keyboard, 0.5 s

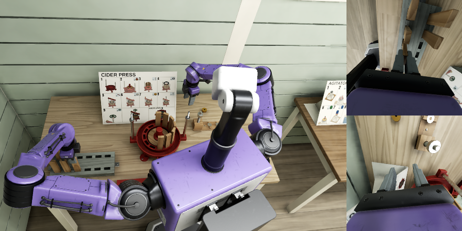R 184 1035 953, 0 100 0, 43 0 -90, 45. L -356 1058 564, 0 100 0, -11 0 99, 11. Base. Camera 1198, 7 78 63, 100 -9 0

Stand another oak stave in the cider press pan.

L> d101 r35 w35 e9 x11
